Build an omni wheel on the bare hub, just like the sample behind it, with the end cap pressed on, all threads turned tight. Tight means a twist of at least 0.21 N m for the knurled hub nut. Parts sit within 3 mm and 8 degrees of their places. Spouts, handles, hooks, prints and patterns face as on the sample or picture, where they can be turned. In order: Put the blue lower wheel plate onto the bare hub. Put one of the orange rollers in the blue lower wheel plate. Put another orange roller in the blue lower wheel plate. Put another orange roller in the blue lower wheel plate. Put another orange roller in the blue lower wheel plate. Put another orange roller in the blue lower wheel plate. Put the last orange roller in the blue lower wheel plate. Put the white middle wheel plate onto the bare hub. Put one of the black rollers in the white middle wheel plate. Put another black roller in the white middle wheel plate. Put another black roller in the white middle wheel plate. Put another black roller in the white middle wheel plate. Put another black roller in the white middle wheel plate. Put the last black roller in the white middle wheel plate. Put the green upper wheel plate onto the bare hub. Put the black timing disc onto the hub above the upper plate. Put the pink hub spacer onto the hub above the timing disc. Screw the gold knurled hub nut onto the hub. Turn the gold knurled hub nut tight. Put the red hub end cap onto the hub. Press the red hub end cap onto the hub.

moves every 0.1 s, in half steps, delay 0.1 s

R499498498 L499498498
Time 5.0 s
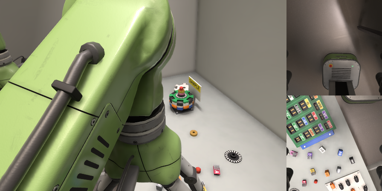C531 R492569292500600500402500520126t518426647i518574647m482574647r482426647e456534229 L404569362500600500598500480126t518574647i518426647m482426647r482574647e375522291

B503501497
B510505489
B521511479
B531516469
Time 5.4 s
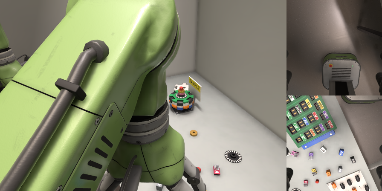C531 R494569292500600500403500523126t518426647i518574647m482574647r482426647e456534232 L408568365500600501597500477126t518574647i518426647m482426647r482574647e377521297

B540519461
B546521456
R499502505 B549522452
L502500499 B550523450
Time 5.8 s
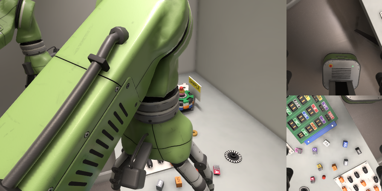C531 R499569301500600500406500535126t518426647i518574647m482574647r482426647e454534245 L423569385500600500594500465126t518574647i518426647m482426647r482574647e384521320

B549523451
B546521454
B540518460
B532515468
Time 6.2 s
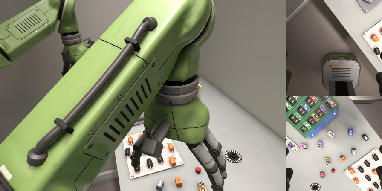C531 R506569308500600500412500548126t518426647i518574647m482574647r482426647e453534259 L443569401500600500588500452126t518574647i518426647m482426647r482574647e395522342

B522511477
B512506487
B505504494
B508509489
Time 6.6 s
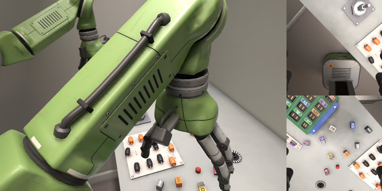C531 R509569310500600500415500552126t518426647i518574647m482574647r482426647e453534263 L450570406500600500585500448126t518574647i518426647m482426647r482574647e399522349

B517519477
B527528465
B534536456
B540541449
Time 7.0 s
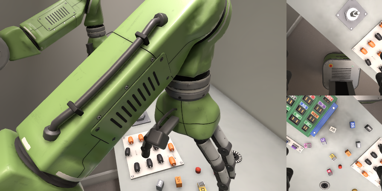C531 R509569310500600501419499559126t518426647i518574647m482574647r482426647e451534269 L458568411500600501581501441126t518574647i518426647m482426647r482574647e402522358

B543543446
B543543446
B539540449
B534534455
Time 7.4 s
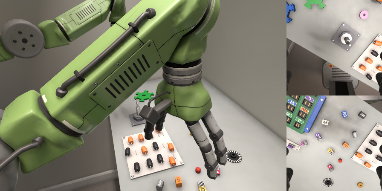C531 R509569320500600500431500572126t518426647i518574647m482574647r482426647e444534288 L477570428500600500569500428126t518574647i518426647m482426647r482574647e414522386

B526526465
B518518477
B508509489
B504507493
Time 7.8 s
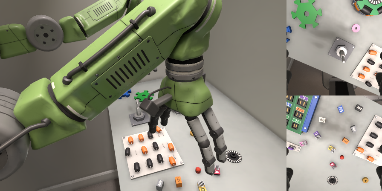C531 R511569322500600500437500577126t518426647i518574647m482574647r482426647e443534295 L487570432500600500563500423126t518574647i518426647m482426647r482574647e420522395

B505515486
B511527474
B517539463
B522548455
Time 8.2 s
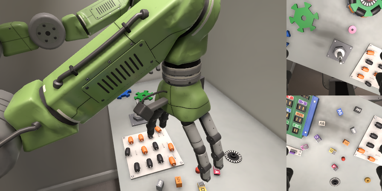C531 R508569320500600501441499581126t518426647i518574647m482574647r482426647e440534300 L491568431500600501559501419126t518574647i518426647m482426647r482574647e421522400

B525554449
B527556446
B526554447
B523550450
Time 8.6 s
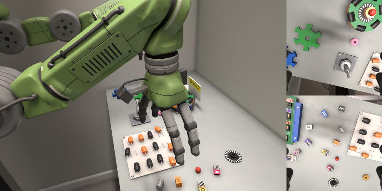C531 R501569331500600499456500590126t518426647i518574647m482574647r482426647e430534321 L503569444500600500544500410126t518574647i518426647m482426647r482574647e430521423

B520544457
B516535466
B511524476
B505511488
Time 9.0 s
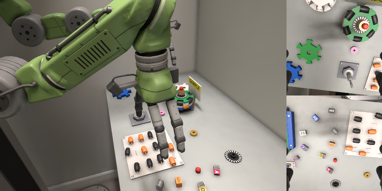C531 R497569335500600500466500594126t518426647i518574647m482574647r482426647e425534333 L512569447500600500534500406126t518574647i518426647m482426647r482574647e437522434

hold
hold
hold
hold
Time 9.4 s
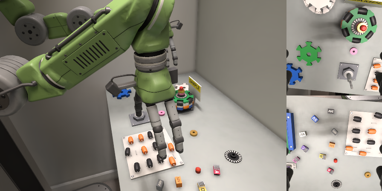C531 R497569333500600500467500594126t518426647i518574647m482574647r482426647e425534333 L513569445500600500533500406126t518574647i518426647m482426647r482574647e437522434

hold
hold
hold
hold
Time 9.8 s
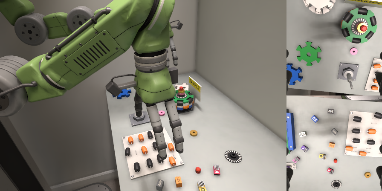C531 R498569334500600500467500594126t518426647i518574647m482574647r482426647e425534333 L513569446500600500533500406126t518574647i518426647m482426647r482574647e438522435

hold
hold
R498506500e504506500 L498504500e502506500
R498520502e504520500 L498520502e504520500
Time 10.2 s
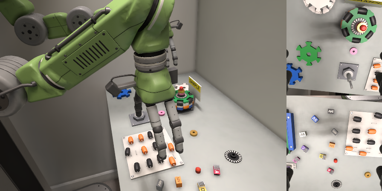C531 R497570334500600500467500594126t518426647i518574647m482574647r482426647e425535333 L513570446500600500533500406126t518574647i518426647m482426647r482574647e438522435

R498534502e502536500 L498536502e502536500
R498546502e502548500 L498548502e502544500
R498552500e502552500 L498552500e502548500
R498550500e502552500 L498550500e502548500
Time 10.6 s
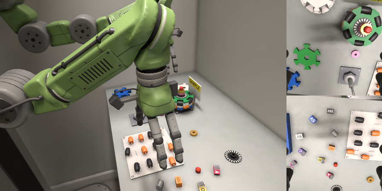C531 R497580334500600500467500594126t518426647i518574647m482574647r482426647e425544333 L513580446500600500533500406126t518574647i518426647m482426647r482574647e438531435

R498542500e502546500 L498542500e502546500
R498530500e504532500 L496528500e504538502
Re504516498 L496512500e504520502
hold
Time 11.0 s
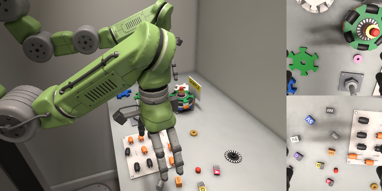C531 R498587334500600500467500594126t518426647i518574647m482574647r482426647e425552333 L513587446500600500533500406126t518574647i518426647m482426647r482574647e438539435

hold
hold
hold
R497512516t500505500i500495500m500495500r500505500 L487504507500474500500t500495500i500505500m500505500r500495500
R497526534t500510500i500490500m500490500r500510500 L477508512500446500500t500491503i500514504m500514504r500486504
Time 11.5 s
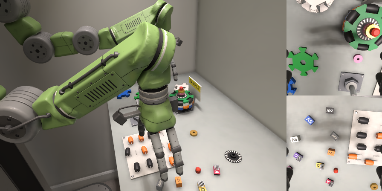C531 R497587334500600500467500594126t518426647i518574647m482574647r482426647e425553333 L512587446500600500535500406126t518574647i518426647m482426647r482574647e437540435

R497542556t500512500i500489500m500489500r500511500e497528508 L473510514500436500500t500499500i500501500m500501500r500498500
R495556572t500510500i500489500m500489500r500511500e497530510 L470510515500434500500t500496501i500506502m500506502r500494502e494514503
R495566576t500507500i500489500m500489500r500511500 L470512515500432500500t500484503i500524503m500524503r500476503
R498564570500500498500t500505500i500489500m500489500r500511500e501534510 L471512513500432500500t500499500i500500499m500500499r500500499e488510503
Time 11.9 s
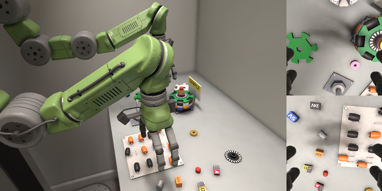C531 R497598347499600499467500594105t518440647i518560647m482560647r482440647e425560335 L507589449500600500575500434118t518568648i518434649m482434649r482566649e432545436

R497554550t500505500i500489500m500489500r500511500 L471512513500432500500t500490501i500516501m500516501r500484501
R497538528t500506500i500489500m500489500r500511500 L471510513500432500500t500510497i500485496m500485496r500516496
R497518512t500507500i500489500m500489500r500511500 L471512513500434500500r500512497
Rt500508500i500489500m500489500r500511500 L473512514500434500500
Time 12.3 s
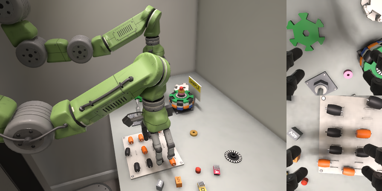C531 R497608356500600499467501594087t518446647i518549647m482549647r482451647e425564336 L502591452500600500597500474099t518560649i518445650m482445650r482555650e428548436

R498500500t500509500i500489500m500489500r500511500 L473510514500432502500
Rt500509500i500488500m500488500r500512500 L471512513498432502500t500501499
Rt500509500i500488500m500488500r500512500 L471512513500434500500
Rt500509500i500489500m500489500r500511500 L473512512500434500500
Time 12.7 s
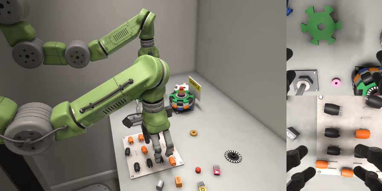C531 R497608357500600500467500594064t518456647i518536647m482536647r482464647e425564336 L496594455500600499597500525121t518569647i518432647m482432647r482569647e424553437

Rt500512500i500494500m500494500r500506500 L473512514500432502500e482512502
Rt500512500i500496500m500496500r500504500 L473510514500432502500e482506502
Rt500502499i500497499m500497499r500503499 L471510513500434500500e478510500
Rt500509497i500484495m500484495r500516495 L471512513500434500500e478512500
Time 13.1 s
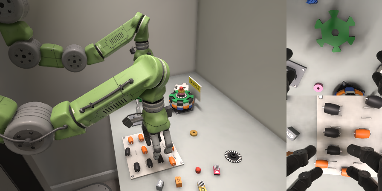C531 R497608357500600500467500594039t518471647i518526647m482526647r482474647e425564336 L489597458500600499567500574121t518569646i518432647m482432647r482569647e418558437

Rt500503500i500499500m500499500r500501500 L473512514500432500500e480510500
Rt500507499i500492498m500492498r500508498 L473512514500432500500
Rt500501501i500507502m500507502r500493502 L473512514500434502500
L473512514500434502500e484512501
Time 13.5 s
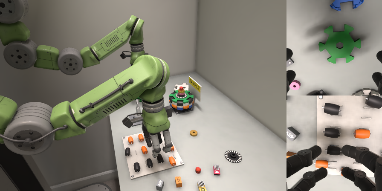C531 R497608357500600500467500594027t518476646i518518645m482518645r482482645e425564336 L483600461501600500522500598121t518569646i518432647m482432647r482569647e413561437

L473512512500432500500e480510500
L471512511500432500500e478510498
L471512513500434500500e480508500
L473510514500434500500
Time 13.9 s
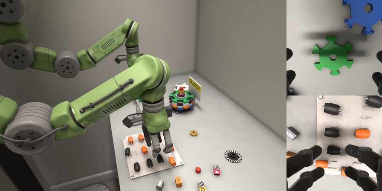C531 R497608357500600500467500594032t518476646i518524646m482524646r482476646e425564336 L478603464501600500477500597121t518569646i518432647m482432647r482569647e409563437

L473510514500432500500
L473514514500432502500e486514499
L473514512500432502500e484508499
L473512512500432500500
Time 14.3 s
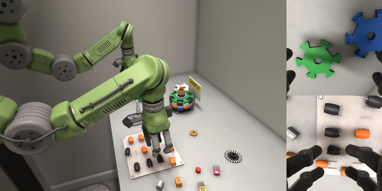C531 R497608357500600500467500594033t518476646i518524646m482524646r482476646e425564336 L472606467500600500428500569121t518569646i518432647m482432647r482569647e404566437

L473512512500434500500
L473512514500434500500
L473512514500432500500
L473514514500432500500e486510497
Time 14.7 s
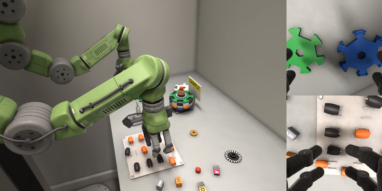C531 R497608357500600500467500594033t518476646i518524646m482524646r482476646e425564336 L467608470501600500405501531121t518569646i518432647m482432647r482569647e401569436

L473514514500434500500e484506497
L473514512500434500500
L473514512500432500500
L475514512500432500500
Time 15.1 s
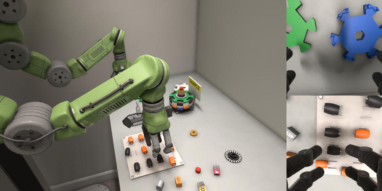C531 R497608357500600500467500594033t518476646i518524646m482524646r482476646e425564336 L460612473501600500404501474121t518569646i518432647m482432647r482569647e396573435

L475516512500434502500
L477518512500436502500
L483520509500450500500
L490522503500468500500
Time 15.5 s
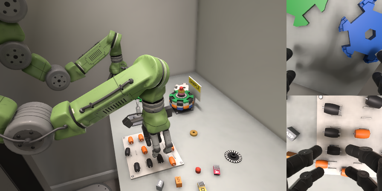C531 R497608357500600500467500594033t518476646i518524646m482524646r482476646e425564336 L456616476500600500427500431121t518569646i518432647m482432647r482569647e394577435

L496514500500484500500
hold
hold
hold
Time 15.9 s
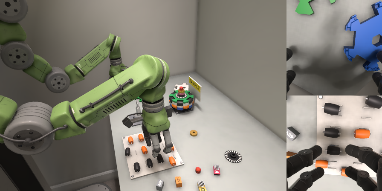C531 R497608357500600500467500594033t518476646i518524646m482524646r482476646e425564336 L455618476500600500435500424121t518569646i518432647m482432647r482569647e394578435

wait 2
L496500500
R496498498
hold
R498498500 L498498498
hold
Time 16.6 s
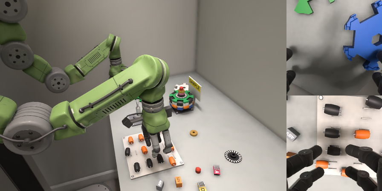C531 R497608357500600500467500594033t518476646i518524646m482524646r482476646e425564336 L455619476500600500435500424121t518569646i518432647m482432647r482569647e393578434

L498496498500504500500
L497490490500522500500
L494484477500540500500
L493484467500552498500
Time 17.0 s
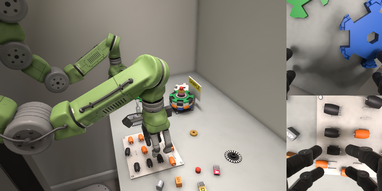C531 R497608357500600500467501594033t518476646i518524646m482524646r482476646e425564336 L454617474500600500424500435121t518569646i518432647m482432647r482569647e392577433

L491488461500558498500
L492494459500558500500
L492498459500558500500
L494504459500558500500
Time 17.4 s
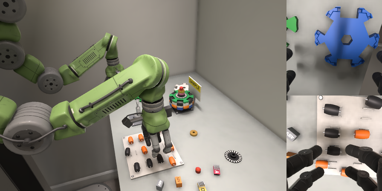C531 R497608357500600500467500594033t518476646i518524646m482524646r482476646e425564336 L453615466500600500405500469121t518569646i518432647m482432647r482569647e389576431

L493508461500558500500
L493512469500554500500
L492514475500544500500
L495510486500526500500
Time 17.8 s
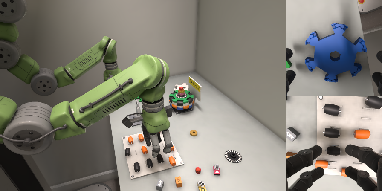C531 R497608357500600500467500594033t518476646i518524646m482524646r482476646e425564336 L451618458500600500401500514121t518569646i518432647m482432647r482569647e383576427

hold
hold
hold
L498514500t500493500i500505500m500505500r500495500
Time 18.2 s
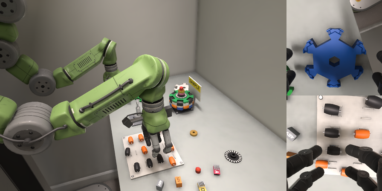C531 R497608357500600500467500594033t518476646i518524646m482524646r482476646e425564336 L451619457500600500402500518121t518569646i518432647m482432647r482569647e383576427

L498526500t500487500i500511500m500511500r500489500
L498524500t500488500i500511500m500511500r500489500
L498514500t500492500i500510500m500510500r500489500
L498506500t500496500i500504500m500504500r500496500
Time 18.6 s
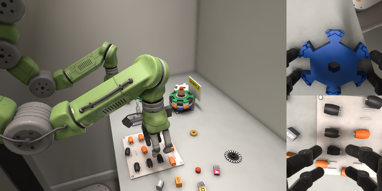C531 R497608357500600500467500594033t518476646i518524646m482524646r482476646e425564336 L451623457500600500402500518099t518557646i518442647m482442647r482558647e382577427

Lt500508500i500499500m500499500r500496500
Lt500502501i500506501m500506501r500494501
Lt500494502i500517501m500517501r500483501
Lt500482502i500528500m500528500r500472500
Lt500483501i500528499m500529499r500470500
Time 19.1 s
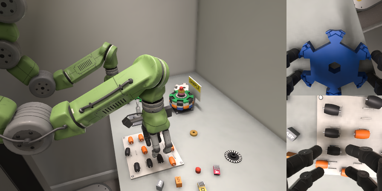C531 R497608357500600500467500594033t518476646i518524646m482524646r482476646e425564336 L451623457501600500402501518097t518558648i518445647m482445647r482557647e382577427

L496500500t500485501
L496496500m500527499r500470499
L496490500
L498482500
L500466498
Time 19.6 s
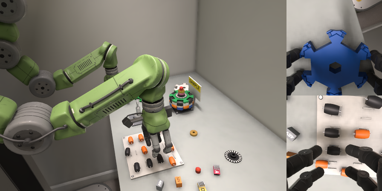C531 R497608357500600500467500594033t518476646i518524646m482524646r482476646e425564336 L451622458500600500402500518096t518557648i518446647m482446647r482557647e383577427

L505450490500502500500
L521434470500504500500
L537424445500506500500
L551426426498506500500
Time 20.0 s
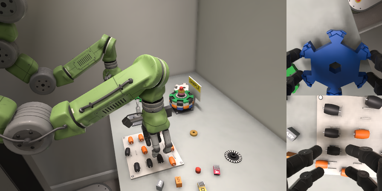C531 R497608357500600500467501594033t518476646i518524646m482524646r482476646e425564336 L454610453501600500402501520096t518557648i518446647m482446647r482557647e387571428

L560436415498506500500
L565448407500506500500
L567458404500506500500
L565468405498506500500
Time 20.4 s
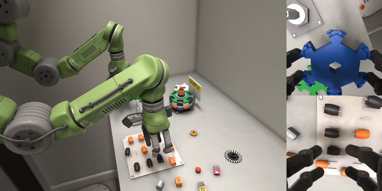C531 R497608357500600499467501594033t518476646i518524646m482524646r482476646e425564336 L468597434500600501403500524096t518557648i518446647m482446647r482557647e398562427

L560480413498506500500
L544498438
L523514464498502498500
L507512487
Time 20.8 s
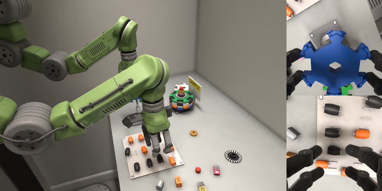C531 R497608357500600500467500594033t518476646i518524646m482524646r482476646e425564336 L479594419499600501404499527096t518557648i518446647m482446647r482557647e407559424

L500504498498502498500
hold
hold
hold
